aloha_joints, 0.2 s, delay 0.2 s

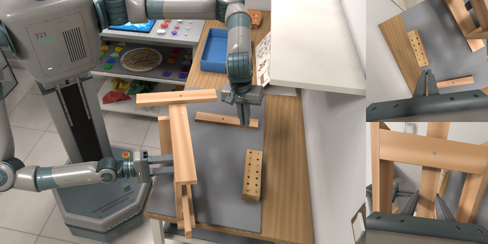R joints 37 17 -68 93 26 -3 -76, 620 193 949, 45 89 0, 0 0 -100, 50. L joints 95 56 -98 96 -99 90 -14, 636 443 1027, 7 20 -98, -80 -58 -17, 6. Torso joints 768. Base. Camera 1185 -159 1818, -60 37 -71, 54 84 -1
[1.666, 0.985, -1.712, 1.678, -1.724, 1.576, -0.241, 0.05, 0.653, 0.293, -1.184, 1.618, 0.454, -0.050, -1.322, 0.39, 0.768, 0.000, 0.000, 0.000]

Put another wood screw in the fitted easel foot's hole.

[1.812, 0.974, -1.660, 1.919, -1.667, 1.804, -0.062, 0.00, 0.653, 0.293, -1.183, 1.619, 0.454, -0.048, -1.322, 0.31, 0.769, 0.000, 0.000, 0.000]
